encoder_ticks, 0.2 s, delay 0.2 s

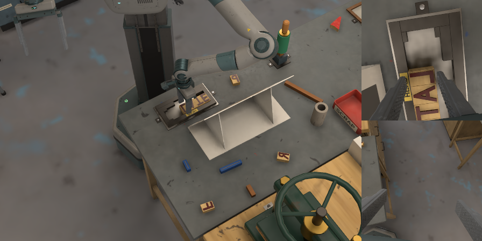R joints -9 129 34 135 -75 56 -124, 489 -278 1400, 52 9 -85, 17 -98 0, 128. L joints 70 43 -113 128 -126 72 -146, 392 194 893, 0 0 -100, -86 -52 0, 57. Torso joints 883. Base. Camera 1621 287 2682, -54 -5 -84, -2 100 -5
1951,3517,2435,3586,1197,2685,640,128,2848,2541,764,3502,620,2866,392,57,883,0,0,2048

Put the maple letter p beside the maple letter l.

1951,3517,2435,3587,1198,2686,641,128,2849,2629,798,3588,634,2914,565,70,883,0,0,2048
